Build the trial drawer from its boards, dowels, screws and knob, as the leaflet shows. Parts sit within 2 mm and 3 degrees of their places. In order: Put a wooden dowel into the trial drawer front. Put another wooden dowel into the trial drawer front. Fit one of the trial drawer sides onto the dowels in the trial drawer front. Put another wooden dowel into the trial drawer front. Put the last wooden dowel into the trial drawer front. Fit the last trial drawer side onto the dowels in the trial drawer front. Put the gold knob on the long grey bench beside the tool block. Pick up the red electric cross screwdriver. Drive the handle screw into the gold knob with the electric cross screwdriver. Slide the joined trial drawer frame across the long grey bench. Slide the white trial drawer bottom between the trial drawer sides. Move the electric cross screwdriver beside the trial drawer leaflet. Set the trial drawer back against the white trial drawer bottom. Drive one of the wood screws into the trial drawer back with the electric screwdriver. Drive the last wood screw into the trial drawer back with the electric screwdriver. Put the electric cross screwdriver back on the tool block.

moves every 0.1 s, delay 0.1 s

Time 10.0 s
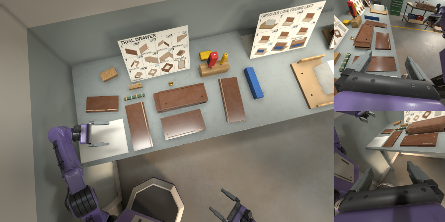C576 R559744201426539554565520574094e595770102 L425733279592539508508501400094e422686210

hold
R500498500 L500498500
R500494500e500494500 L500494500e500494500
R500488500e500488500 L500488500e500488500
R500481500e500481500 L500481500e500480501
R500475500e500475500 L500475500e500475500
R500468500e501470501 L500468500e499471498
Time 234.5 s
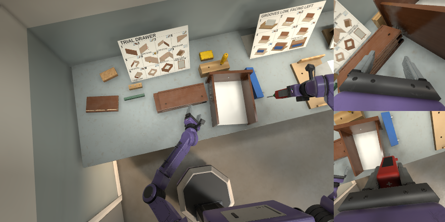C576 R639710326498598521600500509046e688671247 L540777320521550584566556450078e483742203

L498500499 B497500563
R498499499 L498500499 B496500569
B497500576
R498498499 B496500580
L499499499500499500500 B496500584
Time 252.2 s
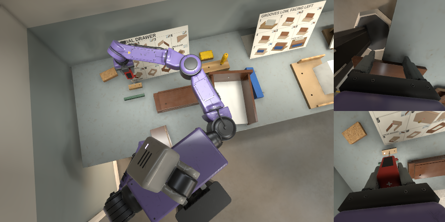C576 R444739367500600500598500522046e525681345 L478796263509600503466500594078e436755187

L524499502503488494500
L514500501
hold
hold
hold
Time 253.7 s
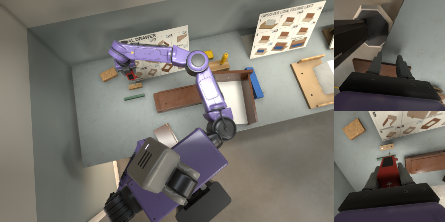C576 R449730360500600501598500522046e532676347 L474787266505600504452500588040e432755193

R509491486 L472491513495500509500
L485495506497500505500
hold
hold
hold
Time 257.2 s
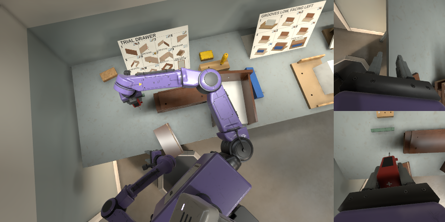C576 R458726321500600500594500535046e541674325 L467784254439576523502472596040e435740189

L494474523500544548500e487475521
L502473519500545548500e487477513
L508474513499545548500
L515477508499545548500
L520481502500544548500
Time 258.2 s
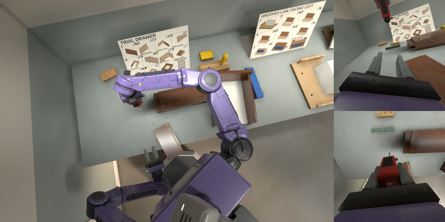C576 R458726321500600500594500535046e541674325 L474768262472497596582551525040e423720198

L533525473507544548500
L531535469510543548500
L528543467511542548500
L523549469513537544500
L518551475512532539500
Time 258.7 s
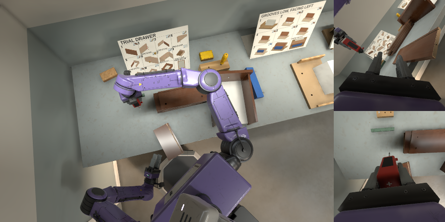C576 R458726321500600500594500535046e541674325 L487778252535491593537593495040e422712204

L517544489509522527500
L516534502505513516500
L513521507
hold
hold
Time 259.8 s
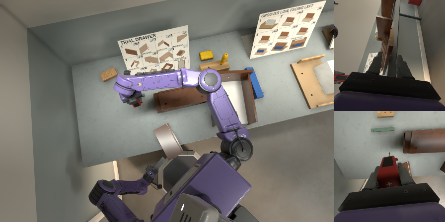C576 R458726321500600500594500535046e541674325 L494795249563500578500600500040e429717211

L516500522
L519499524
L520499524
L519499521
L513500515
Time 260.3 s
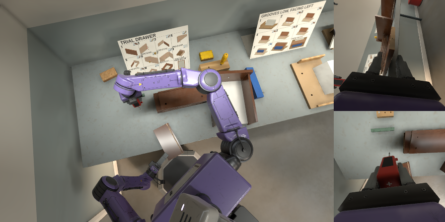C576 R458726321500600500594500535046e541674325 L500795256564500577500600500040e432717215

hold
hold
hold
hold
L501499500500500500460
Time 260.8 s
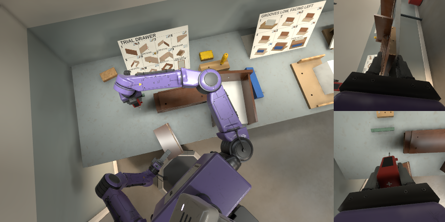C576 R458726321500600500594500535046e541674325 L503795260564500577500600500040e435718218

hold
hold
hold
hold
hold
R498504494500496508500 L500489497
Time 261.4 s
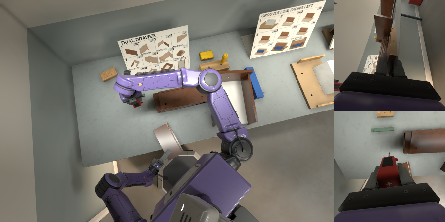C576 R458726321500600500594500535046e541674325 L503795260564500577500600500017e435718218

R495509488501492517500 L499479496500498501500
R494513483504488525500 L494472501500491504500
R495512482507485529500 L488472508499484507500
R497510483511483529500 L481476515497477510500
R498508485514482528500 L475479519495473511500
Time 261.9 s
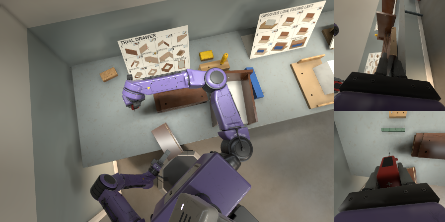C576 R456730317479598502588518545046e550681329 L501788260558503582497600498017e431712217

R499508488517482526500 L472481520493471512500
R501507489519482524500 L470482519490471512500
R503507490521481523500 L470482517488472512500
R505507490523481521500 L469482514485473512500
R507508490524481520500 L468482511483475512500
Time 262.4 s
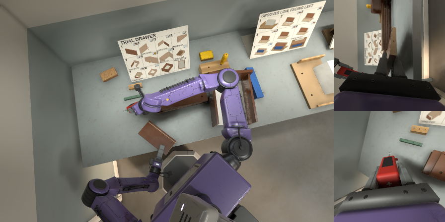C576 R455734313445582513564532569046e566688332 L490781268521520596484597483017e425705213

R508509490525481518500 L467481508481476511500e494472499
R509508490526481517500 L467481504479477510500e494469499
R510509489527481516500 L467481500477478509500
R512509488527482516500 L466481496475480508500
R514509487528482515500 L466481493474481506500
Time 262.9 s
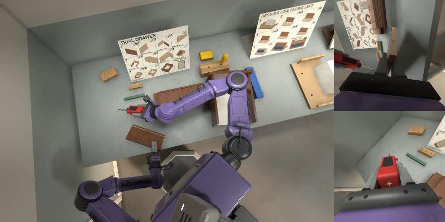C576 R458737309422559520537518591046e578694331 L477774271486546588482586452017e422694212

R516509486528482515500 L465481489473483505500
R517509484528482515500 L466481486471484504500
R519509481528482515500 L465482482470486503500
R521508479528482514500 L466483480469488501500
R524507477529482514500 L466485477469489500500
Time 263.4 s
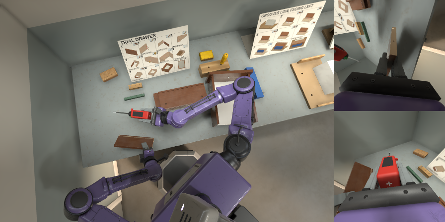C576 R464741304407533516512487598046e590701327 L464767266464573558493560420017e420679207

R526505475528481515500 L467487476469490499500e495480480
R529504471528481515500 L468491475468490499500
R531503469527481515500 L471496477469491498500
R531502469525483514500 L478503485472492497500
R528501472521485512500 L486508494477493496500
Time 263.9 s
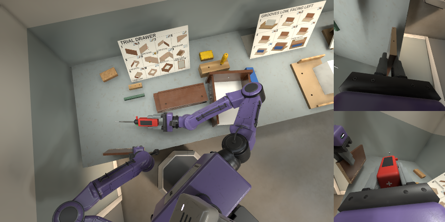C576 R475744295401510500495452588046e602705322 L451763256461590517506521402017e417671200

R520500479514489508500 L493508499485495497500
L497505501
hold
hold
L500500500500500501500
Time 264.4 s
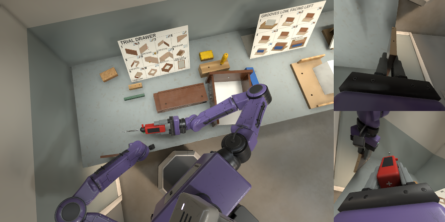C576 R482744288401501487489436576046e606704320 L448765255465594496512500401017e419672203

L500500500
R500499500500500501500
L500499500
hold
R500499499500500501500
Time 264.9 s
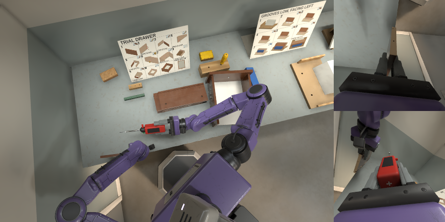C576 R482744287401500487490436576046e606704320 L448765255464593496512500401017e419672203

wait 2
R500499500
B500500502
B498500508
B496500518
B494500529
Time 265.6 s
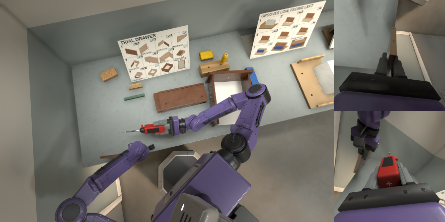C576 R481744287401500486489436576046e605704320 L447765254464593495514500401017e419672202

R500498498 L500499498 B493500540
B491500549
B489499557
L500499498 B487499564
R500499498 L501499498500499501500 B486499571
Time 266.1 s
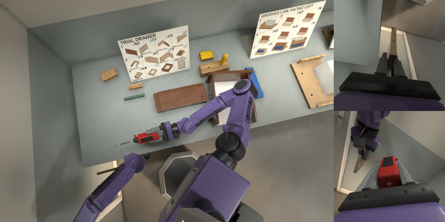C576 R472744274405500470477436573046e591704326 L444766236466593490529500404017e423672183

B485499576
B484499582
L500499499 B483499585
B483498589
B483498590
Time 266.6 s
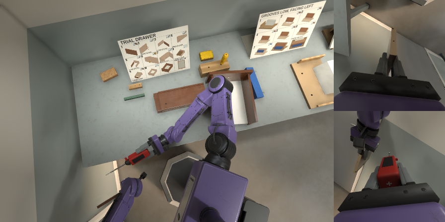C576 R462744248416500446458436564046e563704331 L445766204469593481554500416017e438672149

B483498590
B482498587
B483498585
B484499581
B485499576
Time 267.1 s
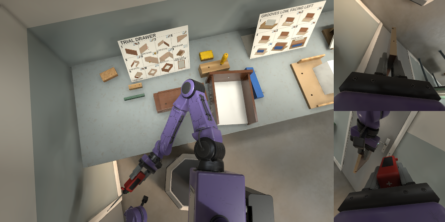C576 R458744218436500423441436549046e530704327 L456765170477593472577500437017e467672116

B486499571
L500499501 B487499565
B489499556
B490499547
B492499538
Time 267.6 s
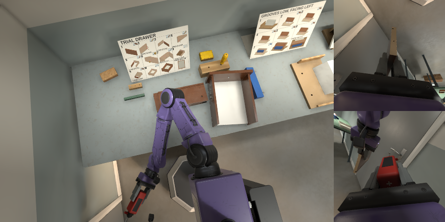C576 R462744195456500410431436534046e506704317 L471765148484593468590501456017e495672097

R500499502 B494499529
L500499501 B496500519
B498500509
R500499501 L499499502 B497500502
B492500499
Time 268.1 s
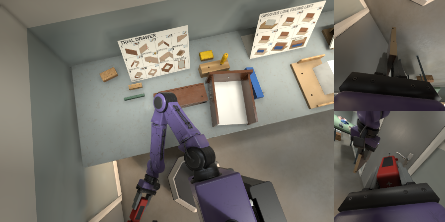C576 R465744188463500407429436529046e497704312 L477765142486593467593501463017e507672092

L500499501500501500500 B484500498
B476500497
L504498500 B468500496
B461500495
B454500495
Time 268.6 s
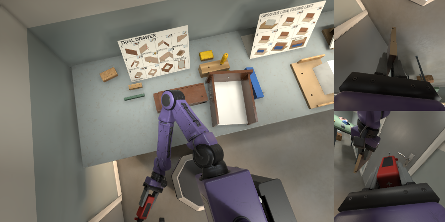C576 R475744192462500407429436529046e507704315 L486765146486593467592500461017e515672094

B448500495
B442500495
B437500494
B433500493
B430500492
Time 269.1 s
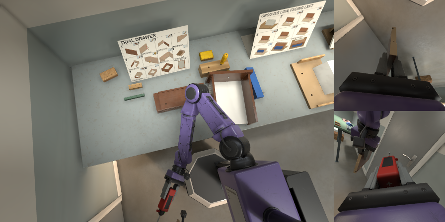C576 R502744201461500408429436530046e535704323 L513765154485593467592500460017e540672102

B427500492
B424501492
B422501492
B422500493
B423500495
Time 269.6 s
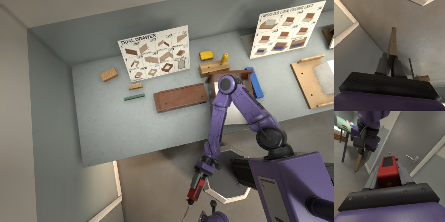C576 R539744213458500409430436532046e575704334 L549765166484593468590500457017e573672113

B424500493
B425501492
B428500493
B432500494
B436500495
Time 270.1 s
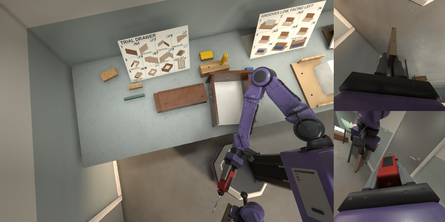C576 R577744223456500410431436534046e615704343 L585765176484593468590500456017e608672122

B440501493
B446500494
B452500496
B459500497
B465500496
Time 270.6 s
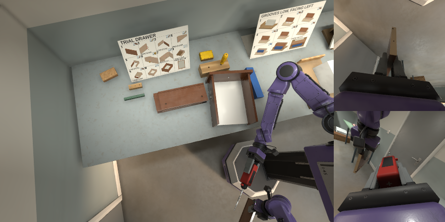C576 R604744230454500411432436535046e645704350 L612765183483593468589501454017e635672129

B473500497
B480500498
B488500499
B495500499
B498500495
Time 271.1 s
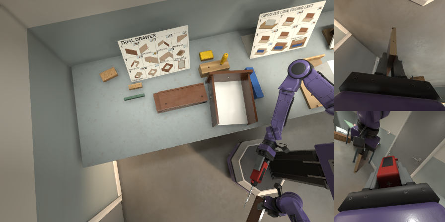C576 R615744233454500411432436536046e659704353 L622765186483593469588501453017e647672132

B498500486
B496500475
L502498502 B494500464
R502498502 B491500454
B489501444
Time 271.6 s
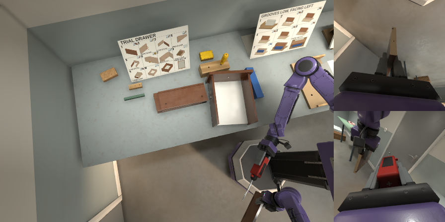C576 R617744241447500415435436541046e669704356 L620765194480593470584500446017e643672137

R501499501 L500499501 B488501436
R501499501 B487501430
B486501425
B485501420
B484501416
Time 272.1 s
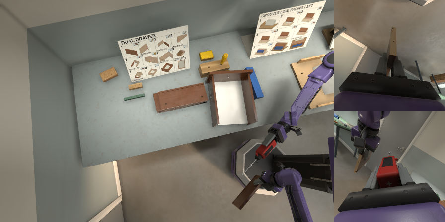C576 R629744265428500430446436555046e705703364 L621765218474593475569500428017e630672157

L501499500 B484501414
B484502412
B484502412
B484502414
R501499499500501501500 B484501419
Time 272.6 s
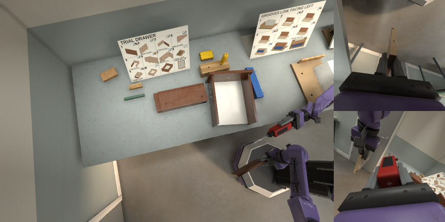C576 R652744290411500455466436569046e754703361 L630765248468593484544500410017e620672186

B485501423
B486501427
B488501433
B489501441
B491501450
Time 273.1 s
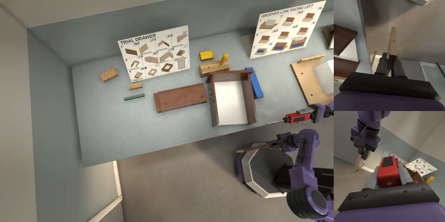C576 R677744304402500480485436575046e794704347 L644765269465593493520500402017e619672213

B492501459
R499499499 B494501469
L499499498 B496501480
R498499499 B498501490
R498499499500499500500
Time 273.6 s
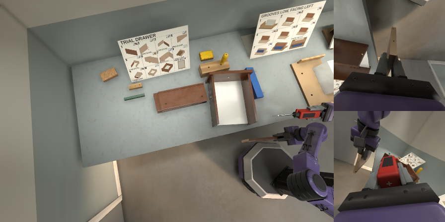C576 R689744309400500492494436576046e813704336 L653765278464593497508500400017e621672227

L499500499
hold
hold
hold
R500511499 L487497506501501500500 B500500500
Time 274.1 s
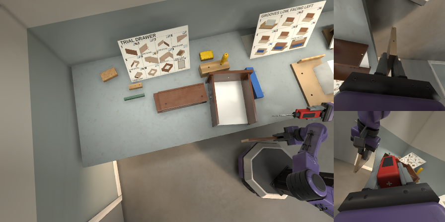C576 R688744308400500491493436576046e814704335 L653765277464593498508500400017e621672227

R500524498 L473496513502503499500
R499541497500501500500 L454497520503503500500
R499551496 L442500524504502500500
R499558496 L434505525504500502500
R499560495500501500500e476534499 L433510526503499502500
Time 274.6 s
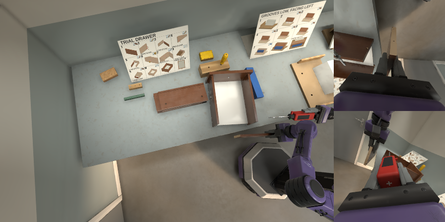C576 R688756308400500492494436576046e809709336 L639765283465594501505503400017e619671222

R497555496 L438515526499498503500
R493548496 L446518526496498502500
R488536498500501500500 L462522523495499502500
R485526498 L478523520
R487514499 L491518513
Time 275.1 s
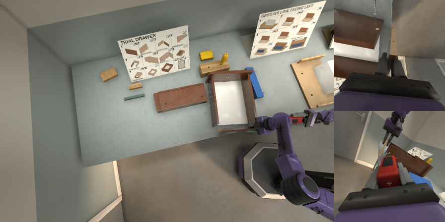C576 R686776306400500493495436576046e800721336 L617772293464593498507501400017e618676223

hold
hold
R500499499
hold
hold
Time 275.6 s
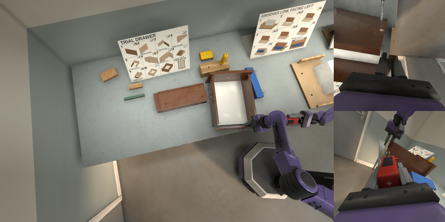C576 R683779306400500493495435576046e796724336 L616775295463593498507500400017e620680227

hold
hold
hold
L501499500
L500500503
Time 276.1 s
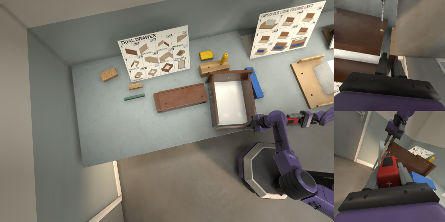C576 R683779306400500493495436576046e796724336 L616775295463593498507500400017e620680227

L500501505
L500502506500499500500
L500502506
L500501506
L500501506500498500500
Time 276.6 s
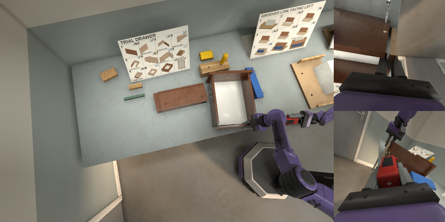C576 R683779306400500493495436576046e796724336 L616776297463593497508500400017e620681228

L500500506
L501500505500498501500
L502500504500500501500
L502500503500502501500
L502500502500503501500
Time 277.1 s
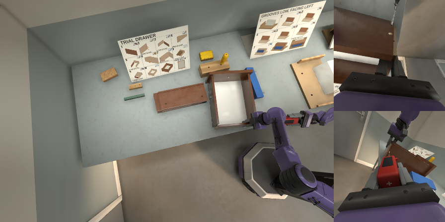C576 R683779306400500493495436576046e796724336 L616777299463593497509500400017e621682231

L501500503500503500500
L500500504
L500500506
L500500507
hold
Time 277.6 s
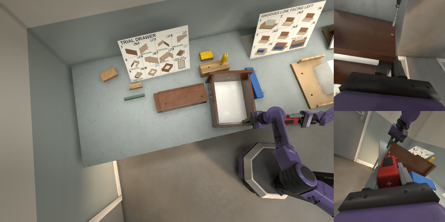C576 R683779306400500493495436576046e796724336 L616777301463593497506500400017e622682231

L500500503
hold
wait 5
R499499500
R497500499500500501500 L500499500501501500500
R494500499 L500499500502501500500
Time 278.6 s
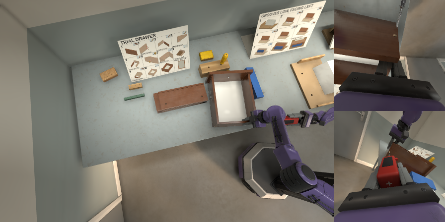C576 R683779306400500493495436576046e796724336 L616777302463593497506500400017e623683233

R493499498
R492499498 L500499500502500500500
R493499498 L501499500502500500500
R493499499
R493499499
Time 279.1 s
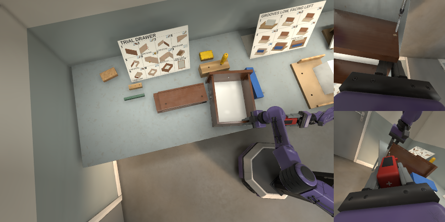C576 R680779306400499493495436576046e794725336 L615777302463593500506502400017e622683232

R493499500
R493499500
R493499500
R493499499
R492499499e497505498
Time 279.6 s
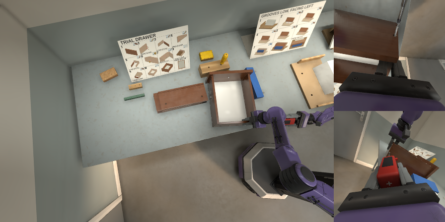C576 R677779306400499493495436576046e792726336 L616777302463593500506503400017e622683231

R492499499
R494499499
hold
R501499500 L501499500
hold
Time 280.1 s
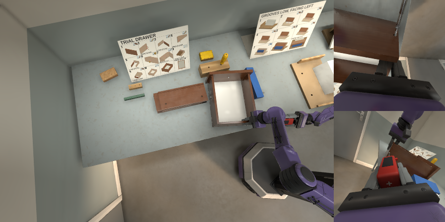C576 R675779305400500494495436576046e791727335 L615777302463593500506503400017e622683231

hold
hold
hold
R500499499
hold
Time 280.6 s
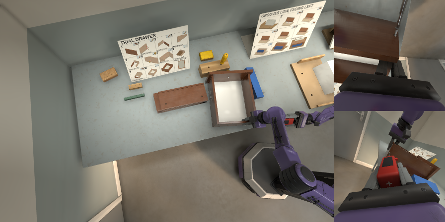C576 R676779305400499493495435576046e791727335 L615777302463593500506503400017e622683231

R499499499
R497499499
R494499499
R493498500
R492498500
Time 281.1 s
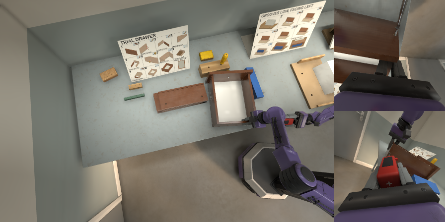C576 R675779305400499494496435576046e791727335 L615777302463593500506503400017e622683231

hold
R493498499
R493498499
R493498499
R492498499
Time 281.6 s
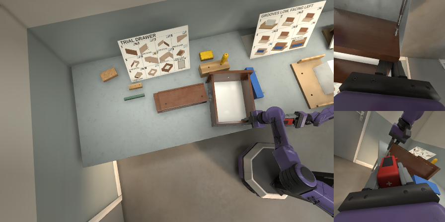C576 R674779305400499493495435576046e790727335 L615777302463593500506503400017e622683231

hold
R492498500
hold
R492498500
R492498499
